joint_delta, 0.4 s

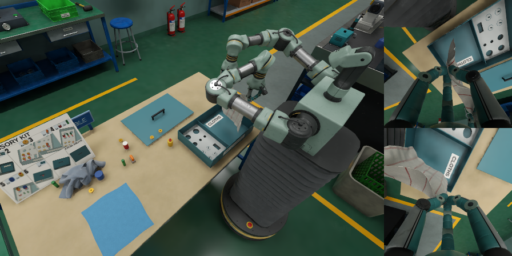R joints 107 8 -99 77 -106 106 -140, 533 6 341, 0 0 -100, 99 -11 0, 0, tips 0 -9 148, 2 3 145, -7 3 148. L joints 91 13 -71 121 -130 133 151, 351 7 337, 1 -2 -100, -1 100 -2, 0, tips 0 8 148, 5 -6 148, -5 -5 148. Torso joints 456. Base. Camera -1 855 1062, 43 -47 -77, -69 -72 5

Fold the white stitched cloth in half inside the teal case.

R500500499501500498494546t500533476i469480469m537479464 L504495501494501507511506t500485492i484511489m517511489 B500500500
